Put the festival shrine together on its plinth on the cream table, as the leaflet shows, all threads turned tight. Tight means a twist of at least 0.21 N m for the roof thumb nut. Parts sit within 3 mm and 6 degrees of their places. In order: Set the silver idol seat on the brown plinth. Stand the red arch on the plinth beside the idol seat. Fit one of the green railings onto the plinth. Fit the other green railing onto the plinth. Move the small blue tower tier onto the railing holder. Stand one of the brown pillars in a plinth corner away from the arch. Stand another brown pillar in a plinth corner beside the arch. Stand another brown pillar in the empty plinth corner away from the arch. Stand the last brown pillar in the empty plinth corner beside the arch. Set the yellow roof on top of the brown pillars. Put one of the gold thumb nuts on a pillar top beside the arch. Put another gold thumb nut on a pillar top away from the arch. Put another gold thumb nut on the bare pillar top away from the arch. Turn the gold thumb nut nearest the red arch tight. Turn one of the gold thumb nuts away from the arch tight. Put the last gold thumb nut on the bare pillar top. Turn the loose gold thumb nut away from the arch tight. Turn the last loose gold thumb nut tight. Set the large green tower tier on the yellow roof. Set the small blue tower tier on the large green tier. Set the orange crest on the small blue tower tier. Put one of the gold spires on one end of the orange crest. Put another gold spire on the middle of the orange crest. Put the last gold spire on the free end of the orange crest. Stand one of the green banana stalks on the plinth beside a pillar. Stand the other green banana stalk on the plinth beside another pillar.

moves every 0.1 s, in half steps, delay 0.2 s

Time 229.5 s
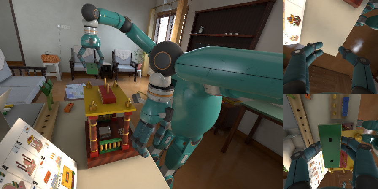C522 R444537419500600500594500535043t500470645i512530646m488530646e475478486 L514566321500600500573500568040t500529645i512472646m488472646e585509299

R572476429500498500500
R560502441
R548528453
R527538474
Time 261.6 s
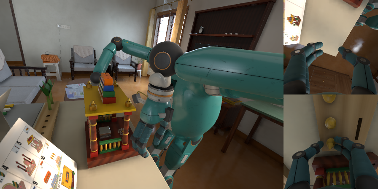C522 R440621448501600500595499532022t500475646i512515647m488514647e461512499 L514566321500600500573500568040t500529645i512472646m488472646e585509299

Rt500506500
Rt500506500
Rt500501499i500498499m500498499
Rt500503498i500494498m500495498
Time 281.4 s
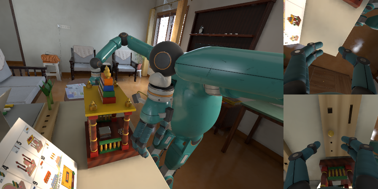C522 R432606472501600500595499533054t500464645i512535647m488535647e469506520 L514566321500600500573500568040t500529645i512472646m488472646e585509299

R500508500
hold
R502502500
hold
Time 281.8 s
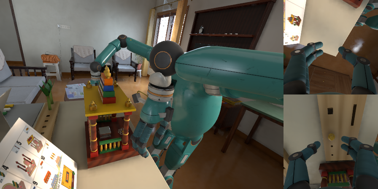C522 R431610472501600500595499533054t500464645i512535647m488535647e468507519 L514566321500600500573500568040t500529645i512472646m488472646e585509299

hold
R500500500
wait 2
R500516500t500508500i500492500m500492500
R500532500t500512500i500488500m500488500
R500538500t500502500i500499500m500499500
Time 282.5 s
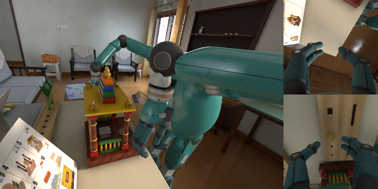C522 R431611472500600500595500533052t500465646i512534647m488534647e468508519 L514566321500600500573500568040t500529645i512472646m488472646e585509299

R498536500t500505499i500496499m500496499
R498532500t500504500i500496500m500496500
R500528500t500504500i500496500m500496500
R500516498t500504499i500497499m500497499
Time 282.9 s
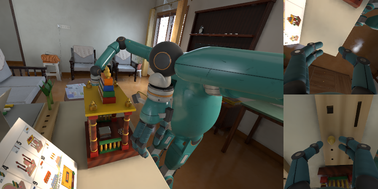C522 R431619472501600500595499533038t500473645i512527646m488527646e466512517 L514566321500600500573500568040t500529645i512472646m488472646e585509299

R500506500t500501500i500498500m500498500
Rt500503500i500498500
Rt500503500i500497500m500497500
Rt500503500i500497500m500497500
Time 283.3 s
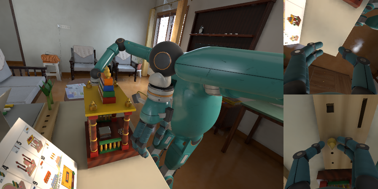C522 R431621472501600500595499533030t500477645i512524646m488524646e465513516 L514566321500600500573500568040t500529645i512472646m488472646e585509299

Rt500504500i500496500m500496500
Rt500504500i500496500m500496500
Rt500504500i500496500m500496500
Rt500504500i500496500m500496500
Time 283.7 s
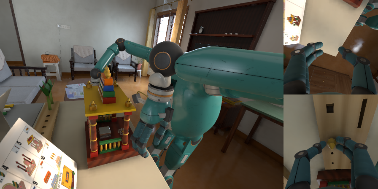C522 R431621472501600500595499533021t500481645i512519646m488520646e465513516 L514566321500600500573500568040t500529645i512472646m488472646e585509299

Rt500504500i500496500m500496500
Rt500499500i500496500m500496500
Rt500501500i500499500m500499500
Rt500504498i500498499m500498499
Rm500499499
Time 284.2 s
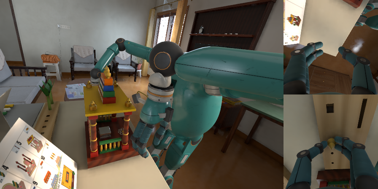C522 R431621472501600500595499533018t500482646i512517647m488517647e465513516 L514566321500600500573500568040t500529645i512472646m488472646e585509299

Rt500506498i500497499m500498499
Rt500504499m500497499
hold
Ri500496499
